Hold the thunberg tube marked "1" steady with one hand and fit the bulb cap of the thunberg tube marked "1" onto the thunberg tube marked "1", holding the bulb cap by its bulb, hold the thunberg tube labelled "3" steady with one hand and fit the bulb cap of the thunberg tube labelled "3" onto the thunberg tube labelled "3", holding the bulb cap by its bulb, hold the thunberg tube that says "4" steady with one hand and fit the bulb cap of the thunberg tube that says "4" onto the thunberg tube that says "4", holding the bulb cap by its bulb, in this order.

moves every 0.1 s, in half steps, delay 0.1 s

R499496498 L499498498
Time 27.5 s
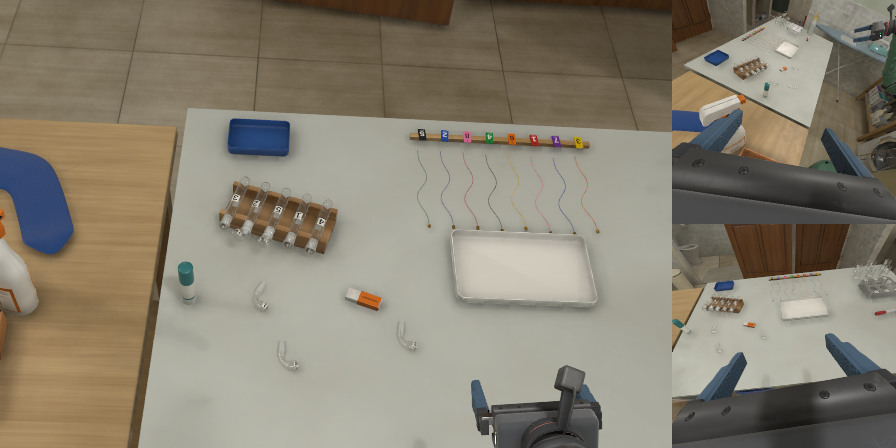C552 R578739372504556582599487504110e615792243 L382728410583553518526493404110e269744304

R494500506 L508500500
R483506520498502501500 L525506506501502504500
R474512538494502500500 L548514513501506509500
R467516553491502501493 L566518518503508511491
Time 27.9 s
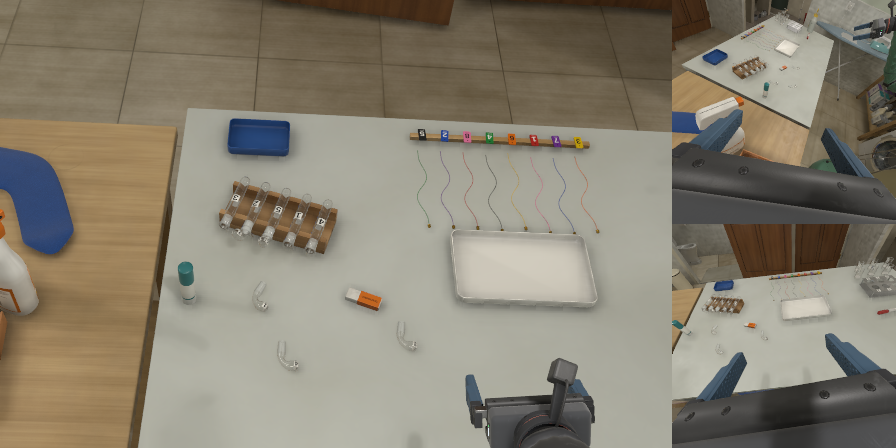C552 R574741379505559580599487503110e617788247 L390730413581557516523495403110e272744309

R462520564491504503500 L578522520502508513500
R452524573489506503485 L588526521502510515482
R451522573487506502500e546378575 L586528520503512518500
R452520569486504504500e543362572 L580530520503512518500
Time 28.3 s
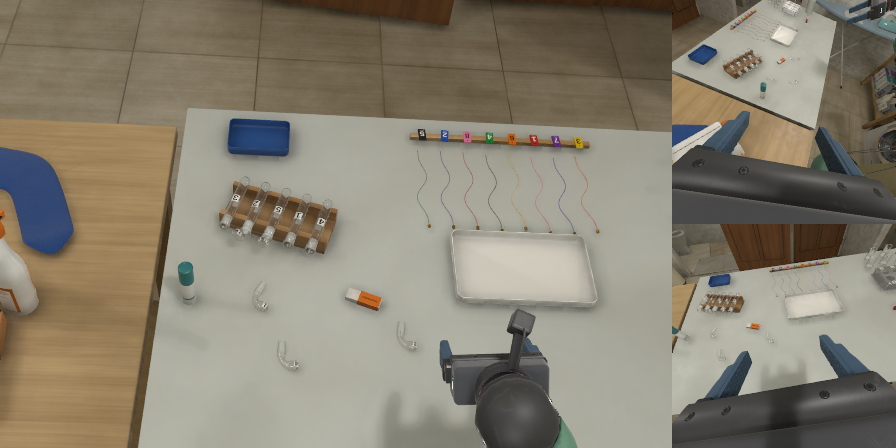C552 R566746393507566575599489501095e625769260 L406736417576565511516498401092e284743323

R459518559488504505491 L570526517504510516491
R471512539491504503500 L550520509503508511500
R480506523493502502500 L530512503501504509500
R482502518495502503500 L522508503502504507500
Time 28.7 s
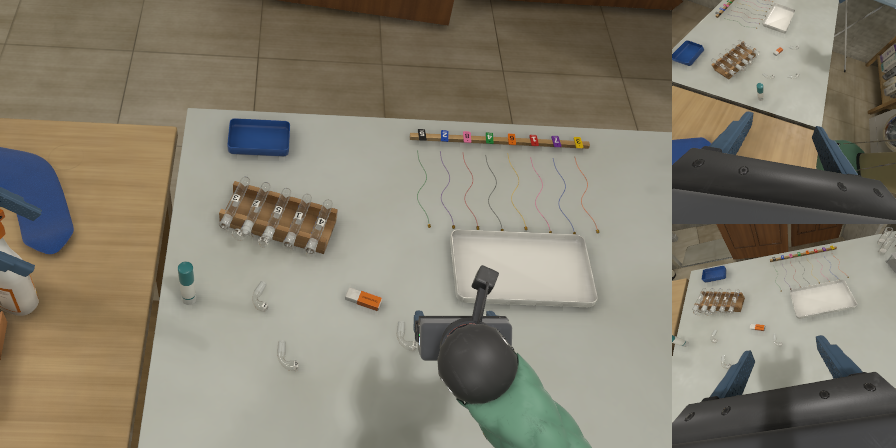C552 R560750404507571570600492498086e631746270 L418741421570571507510500401083e293741332

R487504515495502503500 L522508505502504507500
R488506517 L524512505502504507500
R488506519496502501500e476568551 L524512505502504507500
R484506524493502502492e460604567 L529514507501504509491
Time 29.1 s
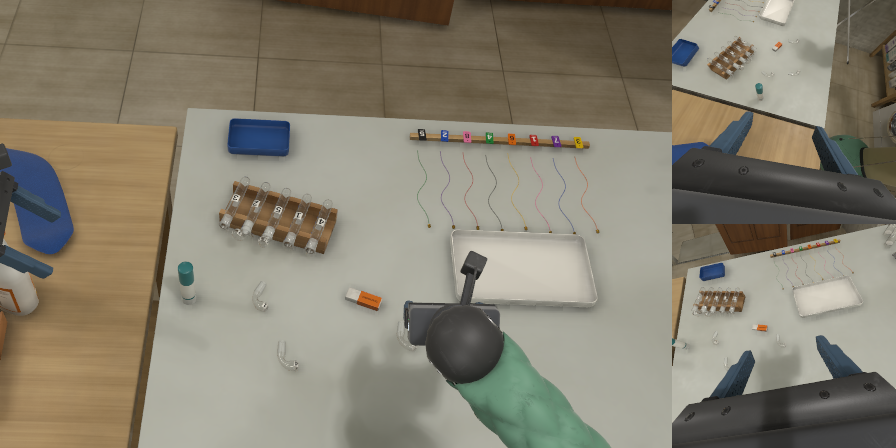C552 R557752408508574567600493497086e630744277 L424744422566575506507502400083e298740337

R475510534491502503500e444616587 L539520510501506511500
R468516543491504503500 L548526513502510513500
R466516550489506503491 L552532514504512516491
R458518560485508502500 L566538516504512520500e580482552
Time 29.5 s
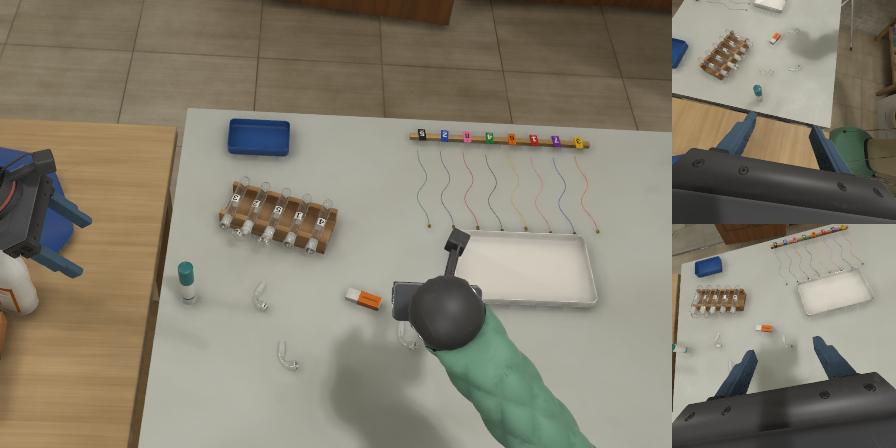C552 R552756418507579560600495494069e619763294 L434750425559581503500504400065e309738344

R451524571482508503492 L576548519503514524492
R447526576482508505500 L581550521503516524500
R450526575482508505491 L581550521505516525491
R447526576479508506500 L583548521505516525500
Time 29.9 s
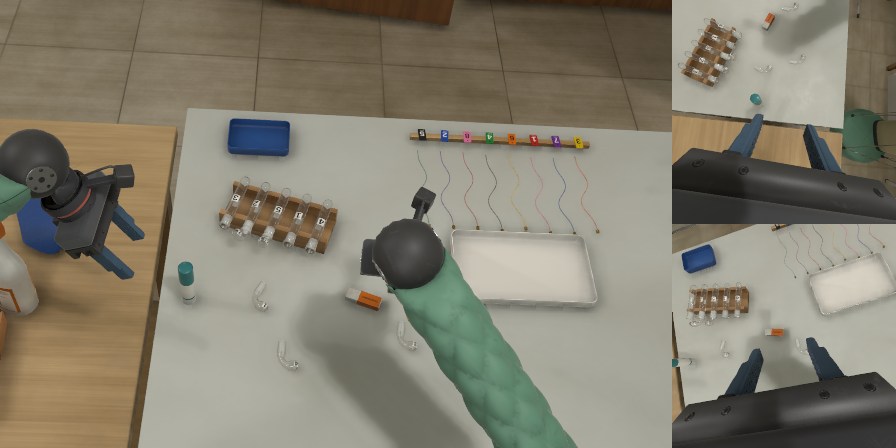C552 R541762435508587548599497489052e602772317 L452762431543590499487505401048e328734355

R450524575482508505492 L581548521505516525491
R448524574482508505500e427486588 L580548520505516525500
R450524575482508505491e428478585 L580548520506514523493
R452522575482508505500e420480582 L581548523506514523500
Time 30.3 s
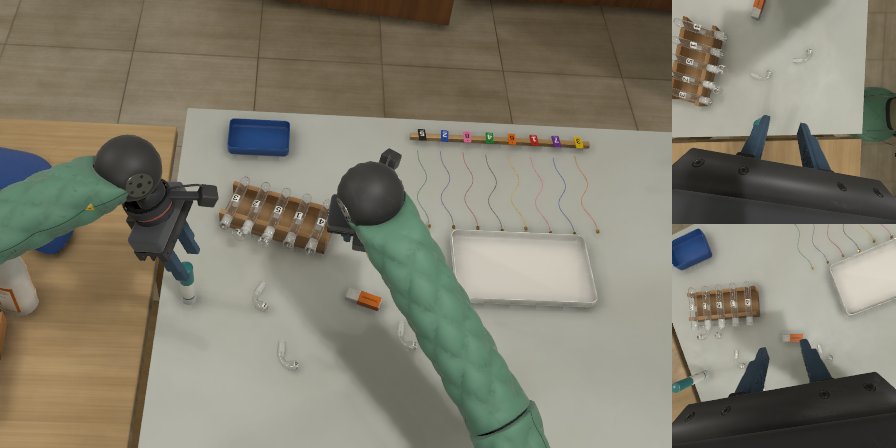C552 R530768452507594533599499483035e586770336 L469773436526596497475504403032e352730362

R447526576482508505492e421470580 L581552523504514520500
R449524577484508504500e418468575 L579554522504512520500
R452524573486508504500 L573558520505512518500
R455522566486506504500 L562560517504510516500
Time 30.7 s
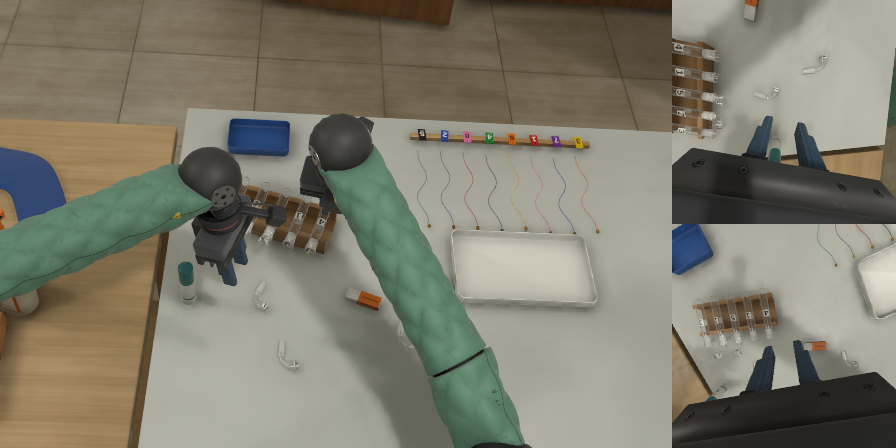C552 R518775471505598518597500477027e570764352 L489788442510600497464501407032e379730365

R464520556489506503500 L543562511502508513500
R473516540493504502500 L520554504503506509500
R479512527497502503500 L505542497505504506500
R490506514499502502500 L499522496
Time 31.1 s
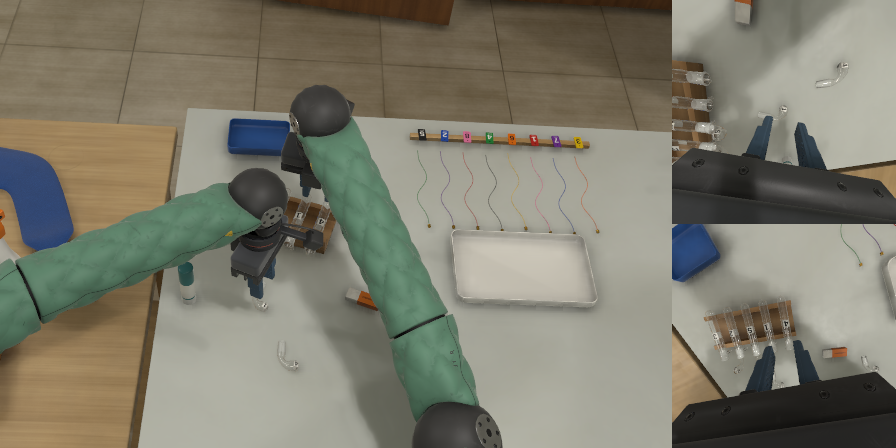C552 R513779479503599513597500475027e558761360 L493798443503600498460500408032e391733364

hold
L499496498500500500500
hold
R499496498
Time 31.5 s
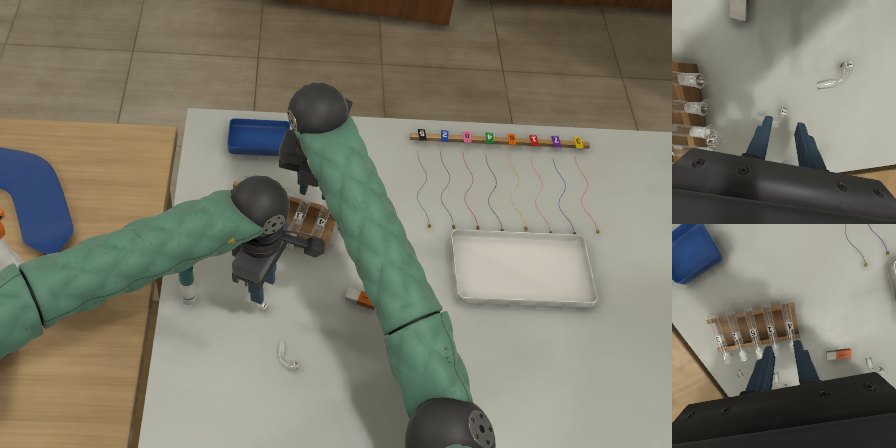C552 R513779480503599513597500475027e558761360 L493799443503600499460500408032e392734364

hold
R497494497 L494496498
R495492494 L495494496
hold
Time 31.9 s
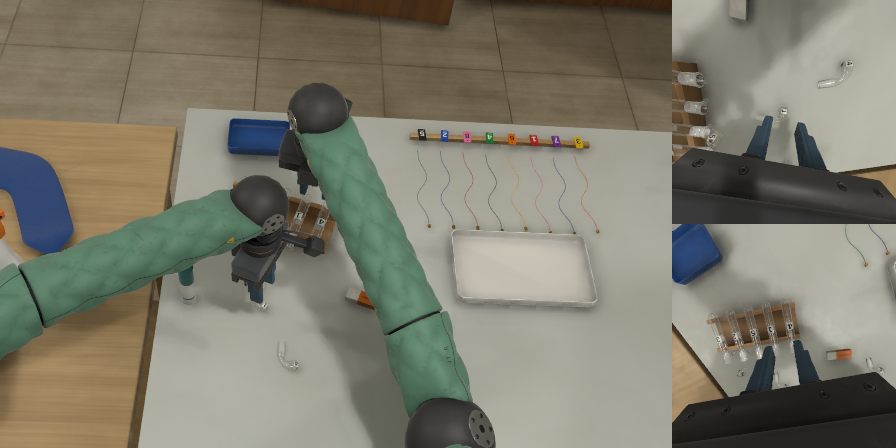C552 R513779480503599513597500475027e558761360 L493799443503600499460500408032e391734364

L497494495
R499496498
L499496498
L499502498
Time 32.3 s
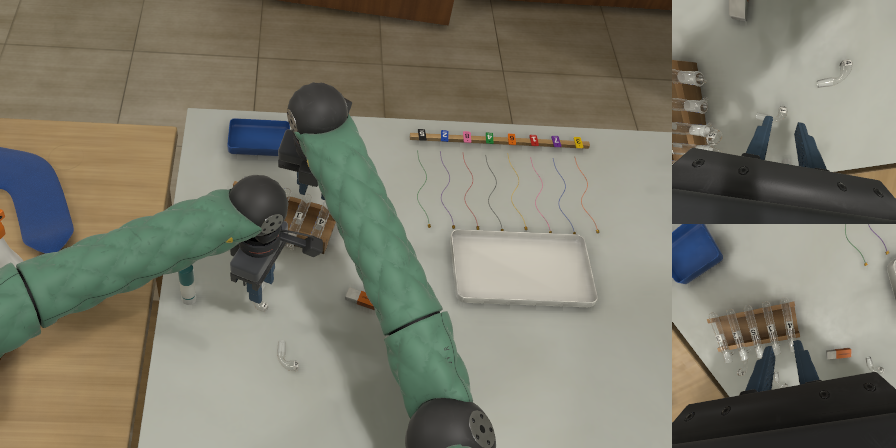C552 R513779480503599513597500475027e558761360 L493799443503600499460500408032e391734364

L499514498
L499528498
L501538496
L501542496
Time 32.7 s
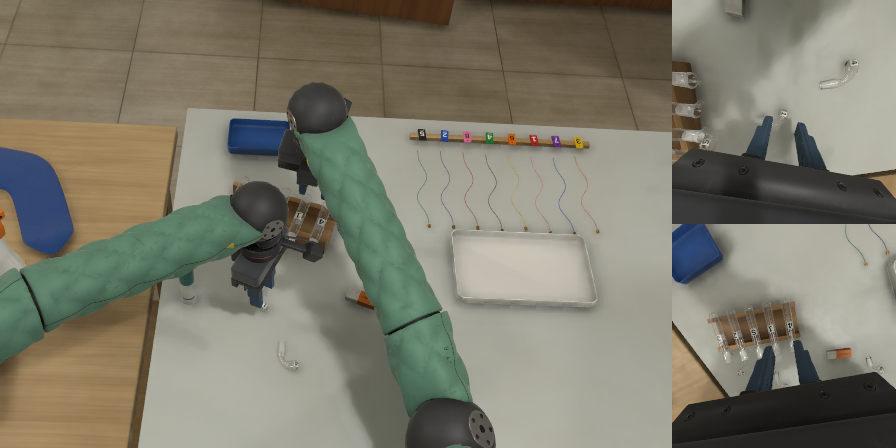C552 R513779480503599513597500475027e558761360 L493806443503600499460500408032e392737364

L499538498
L499530498
L499522496
L497514495
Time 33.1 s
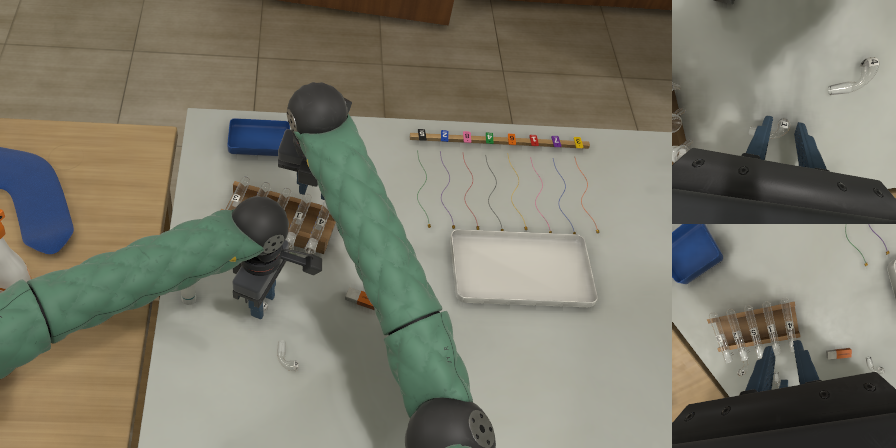C552 R513779480503599513597500475027e558761360 L493813443503600499460500408032e393741363

hold
hold
L499496498500500500468
L499496498
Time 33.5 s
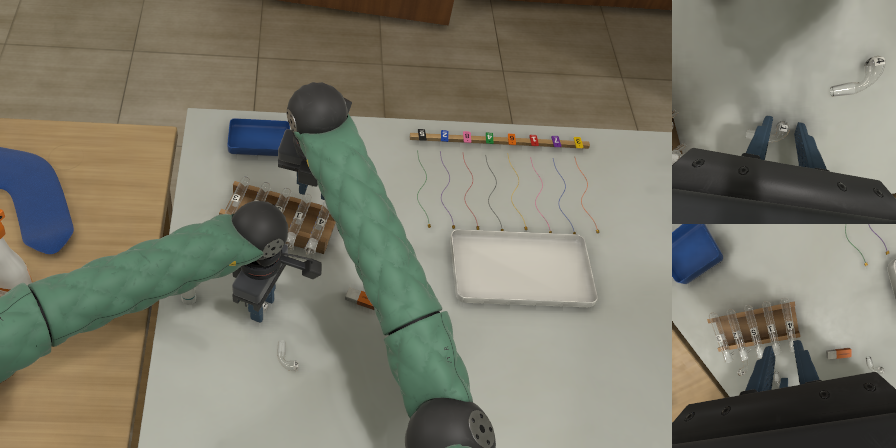C552 R513779480503599513597500475027e558761360 L493814443503600499460500408032e393741363

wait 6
L499496496
hold
hold
R494506505498500499500 L500478500502502494500
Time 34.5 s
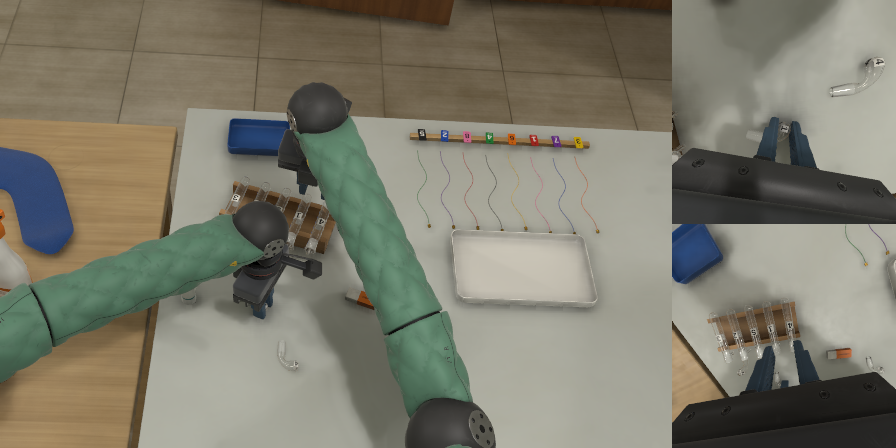C552 R513779480503599513597500475027e558761360 L493814443503600498460500408016e393741363

R490516512 L502462501505502489500
R486526517496502501500 L501460502508504480500
R488530519493504502500 L504466501511506472500
R483534522493504502500 L506468502514506469500
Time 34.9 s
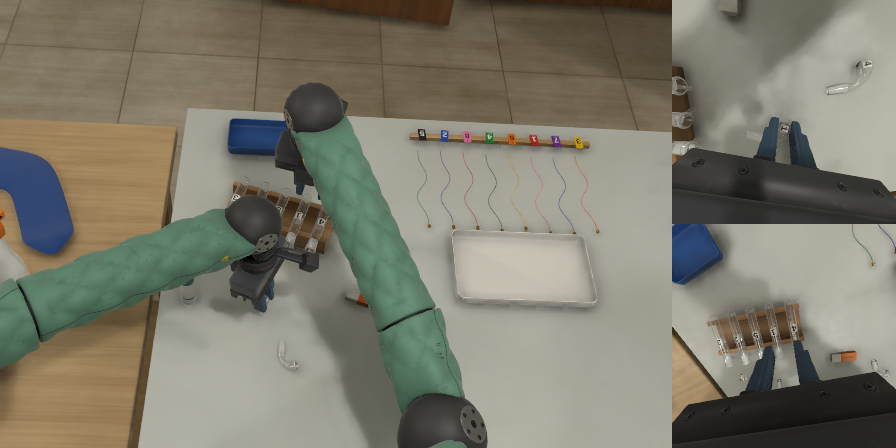C552 R511784483503599510596500474027e552761363 L494808443514599503458508410016e384741364

R483534522493504502500 L508470500514506467500
R488530517496502501500 L508470500514506467500
R491520514 L508470502512508466500
R496508507500500500500 L508472500512508466500
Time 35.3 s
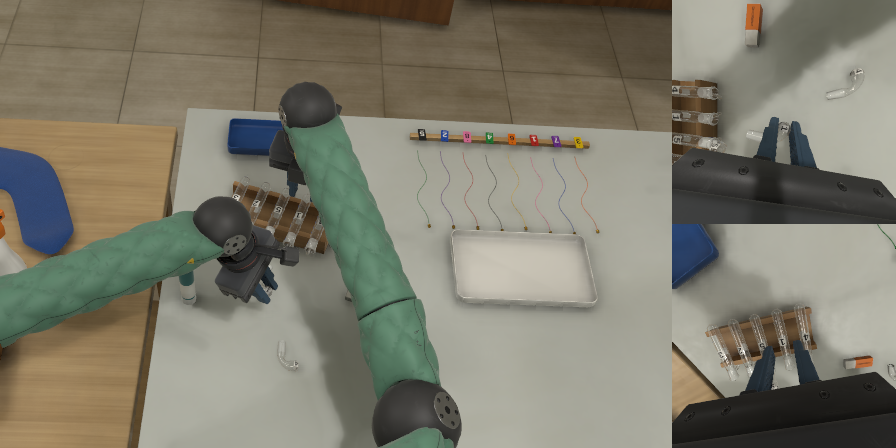C552 R509792489502600505596500472027e545760366 L496801444540591512458530414016e371746363

L506470500514506467500
L506468502514506467500
L505466504514506467500
L506468506512506466500
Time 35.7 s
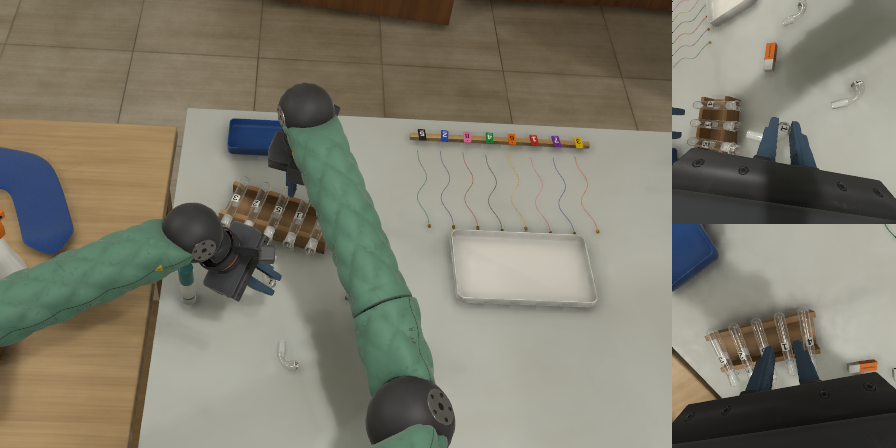C552 R508792489502600505596500472027e545760366 L498796445559579518463546419016e362754360

L507468512514506469500
R497496497 L507478519510504476500
L506488523507502485500
L502494515
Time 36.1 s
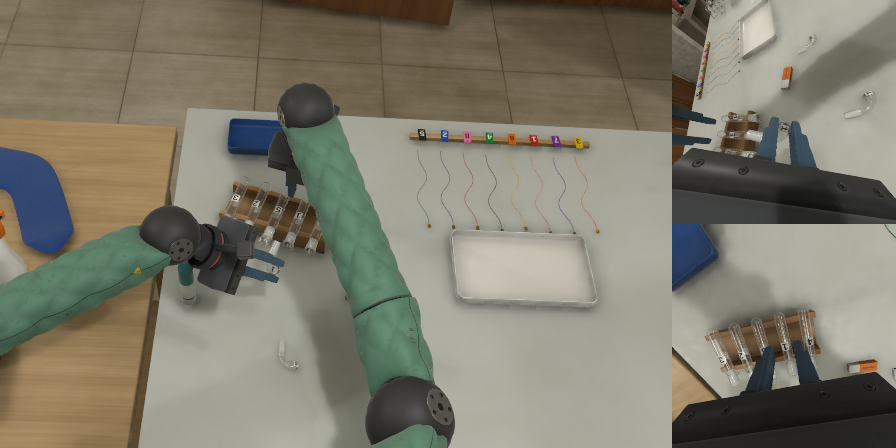C552 R508792489502600505596500472027e545760366 L499791449574564521470558424016e360762357

L501494504
L499494498
hold
R499498498
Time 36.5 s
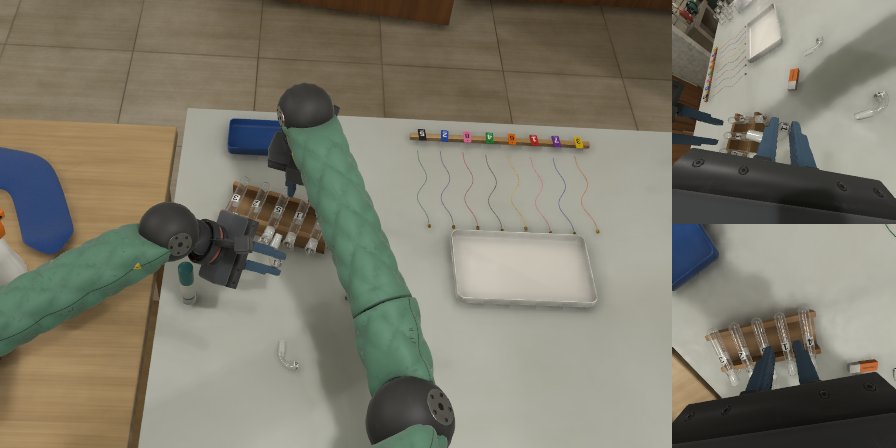C552 R508792489502600505596500472027e545760366 L500791450575563521471560425016e360762357

R499510498
R499524498
R501536498
R501542498e467516506
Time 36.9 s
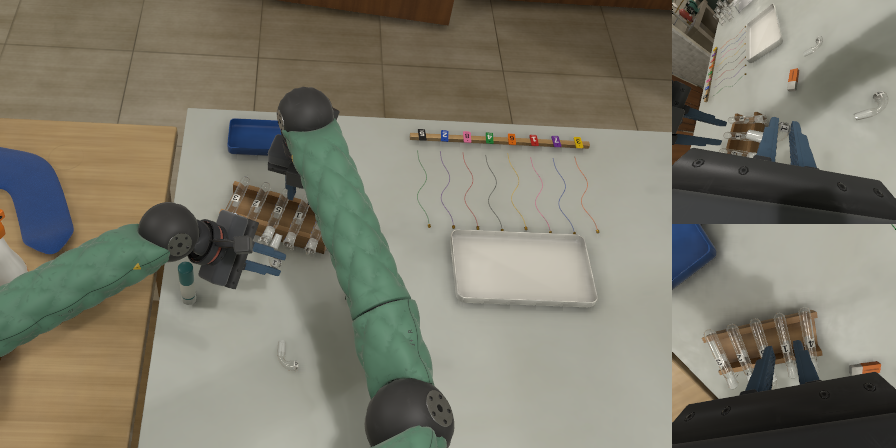C552 R508798489502600505596500472027e545762365 L500791450575563521471560425016e361762358

R499540498
R496532499
R499522498
R499516498
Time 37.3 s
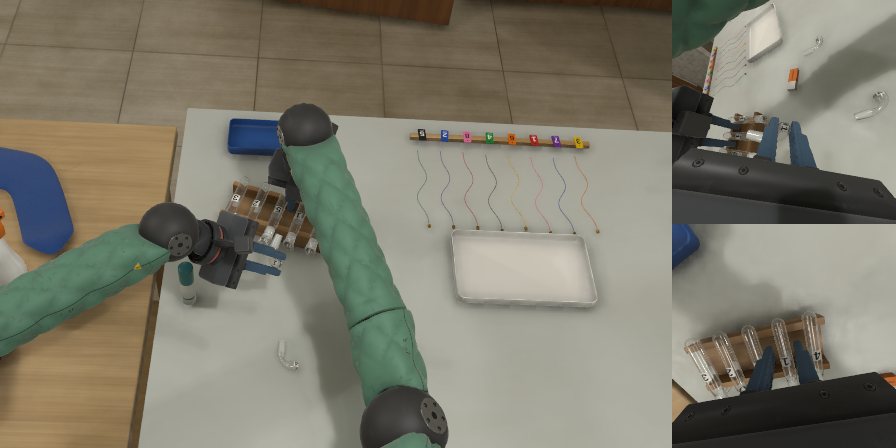C552 R508805489502600505596500472027e543765365 L500791451575563521471560425016e361762358

hold
R499498498
R499496496500502500473
hold
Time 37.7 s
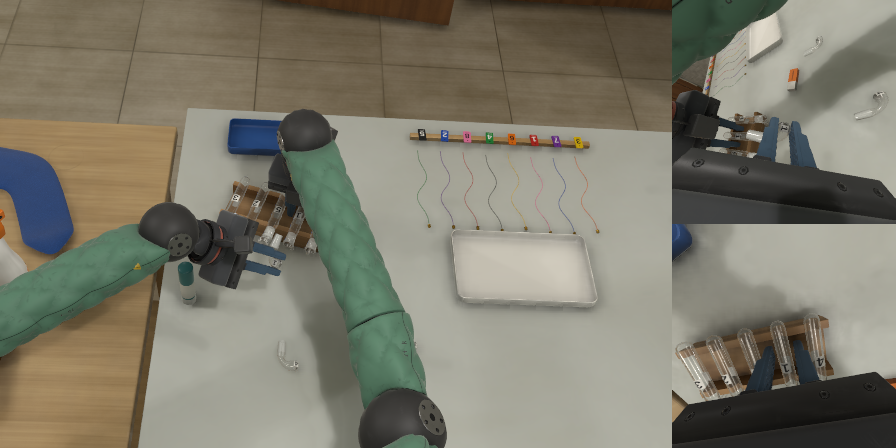C552 R509807489502600505596500472027e543766364 L500791450575563521471560425016e361762358

R499496498500500500500
hold
hold
hold
R497474497
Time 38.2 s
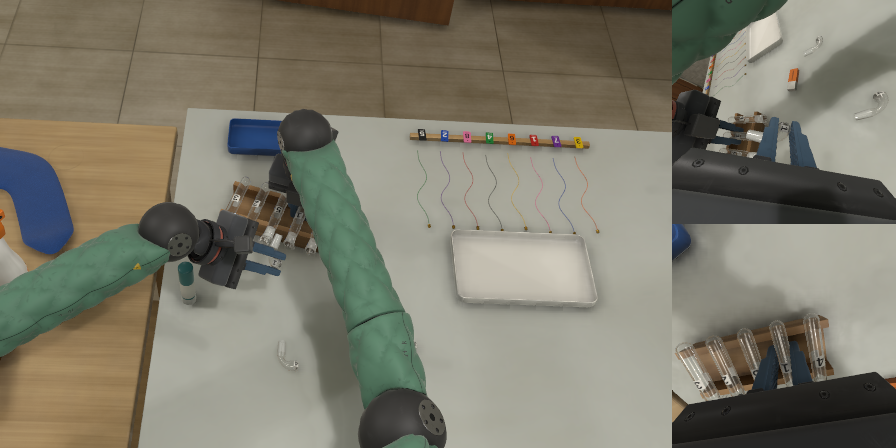C552 R509807489502600505596500471017e543766365 L500791450575563521471560425016e361762358

R495450496502498501500
R490428497509498505500
R484418497517498512500
R475420499524496516500
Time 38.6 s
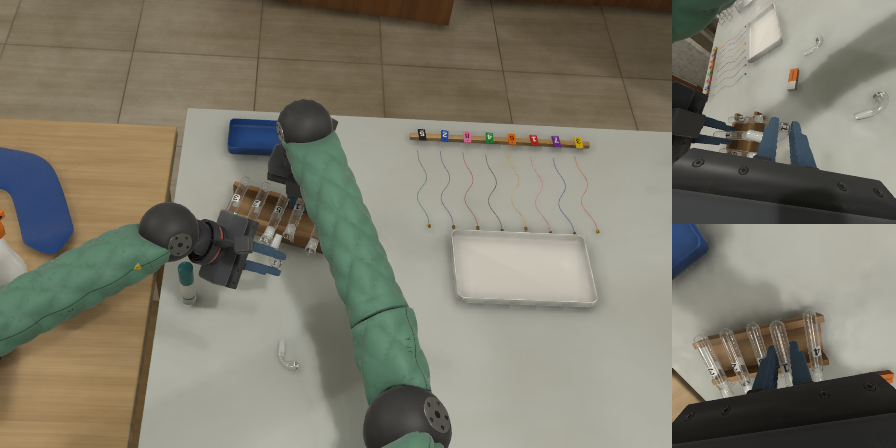C552 R507797489499600510596503472017e547763364 L500791451575563521471560425016e361762358

R465430500530494520500e510520488
R454446499533494523500
R446458498533496523500
R447460496533496523500
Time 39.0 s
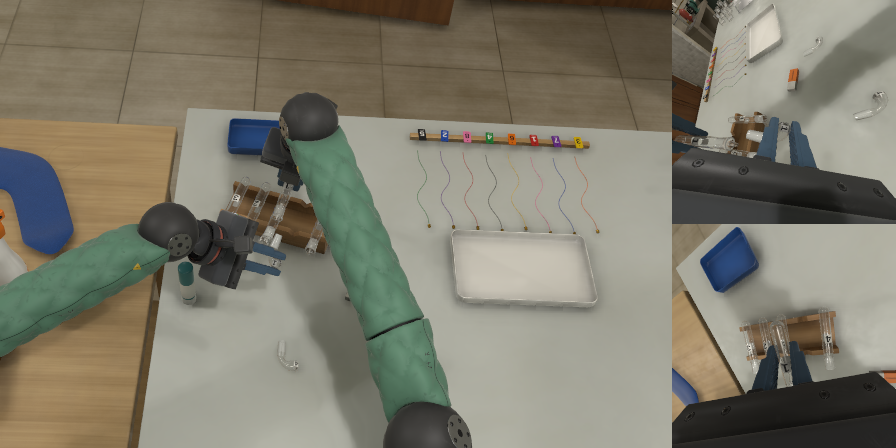C552 R499784490485594531595523479017e553770359 L500791450575563521471560425016e361762357

R452460492533494521500
R482460490533494521500
R514460490533494523500
R541468490533496523500
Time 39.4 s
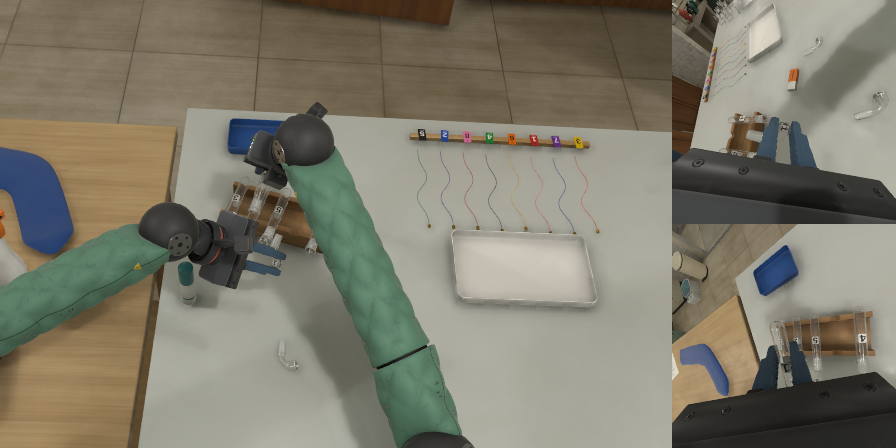C552 R493775489470580552591541490017e560778351 L500791450575563521471560425016e361762358

R552478489531496520500 L499496498
R553492478530496520500
R542502467526496516500
R520514462516496509500
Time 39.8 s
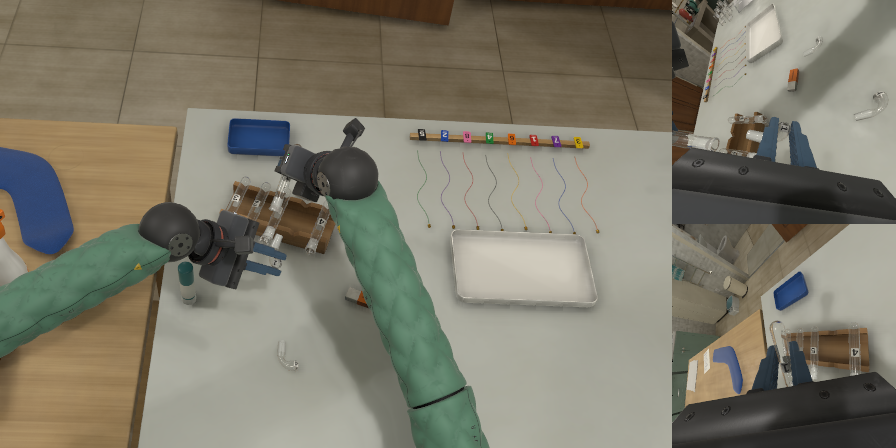C552 R504773484456559568583556505017e572787338 L500791450575563521471560425016e361762357

R500516466505498504500 L497496497
R491510481
hold
L499496498
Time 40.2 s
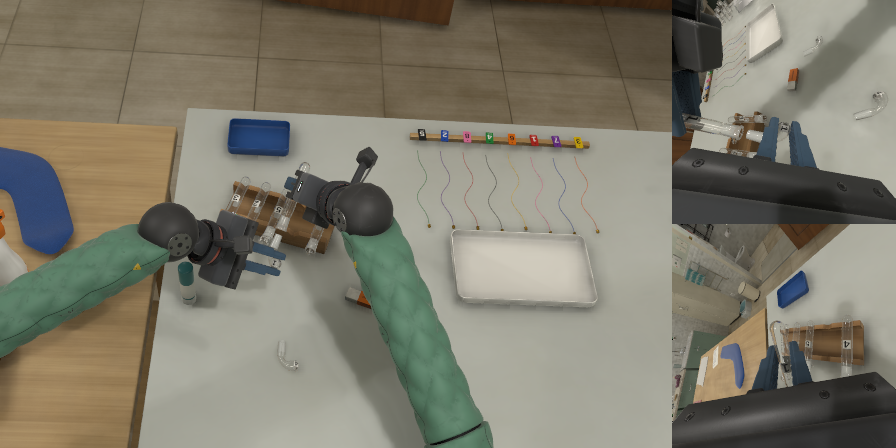C552 R504775480455557569582557507017e574790333 L500791450575563521471560425016e361762357

hold
R499496496
L501494498499498498500
R499496498 L502492501
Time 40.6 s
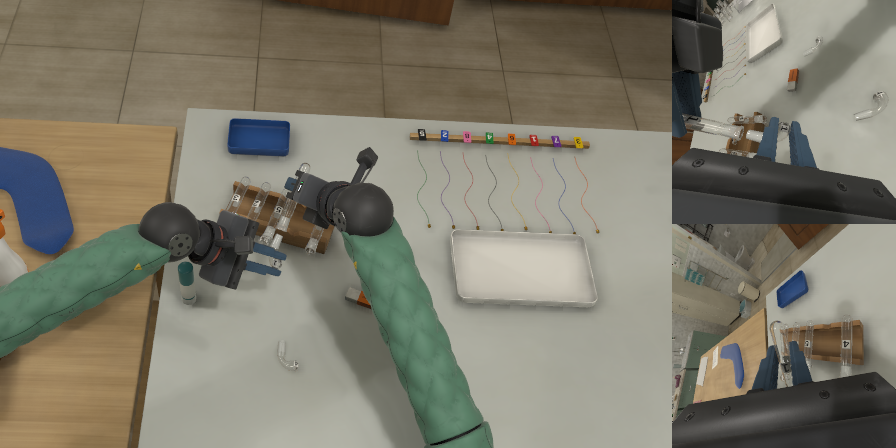C552 R505775480455557569582557507017e574790333 L500791450575563521471560425016e361762357

L501492502499498498500
L501492502
L501492502
L501490504
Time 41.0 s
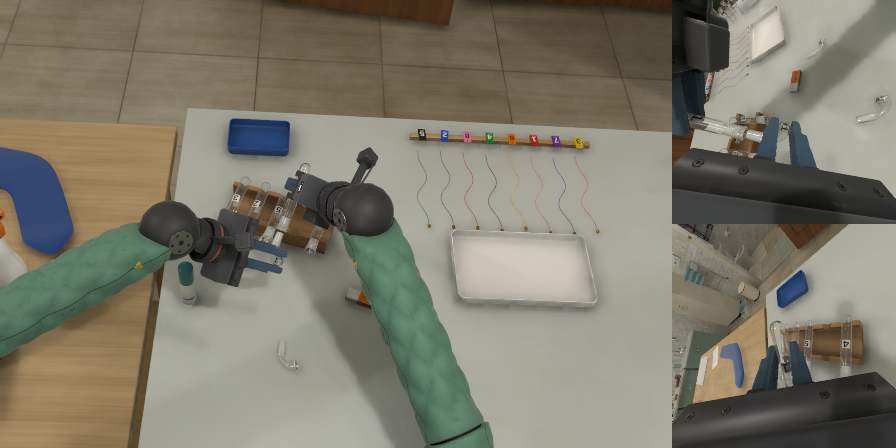C552 R505775480455557568582557507017e574790333 L501790452575562522473559424016e362762358

L499490504
L499490504
R497496497
hold
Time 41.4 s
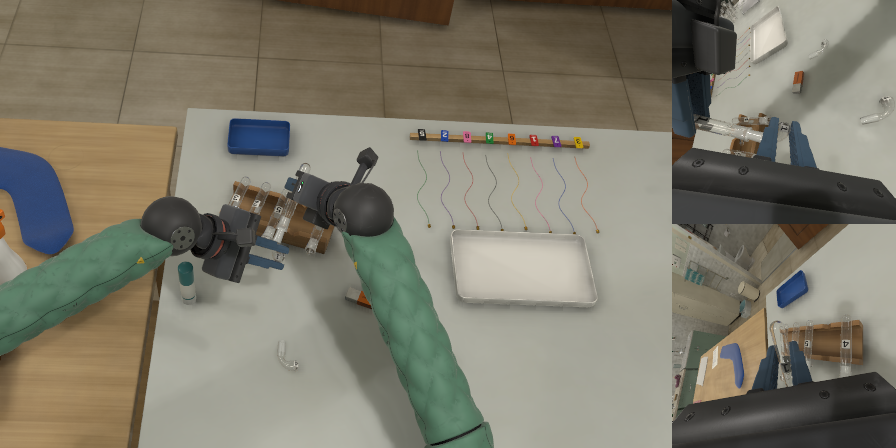C552 R505775480455557568582557507017e574790333 L501789453575562522473559424016e363761358

hold
hold
L500494500
L501492504
L503490505502502499500
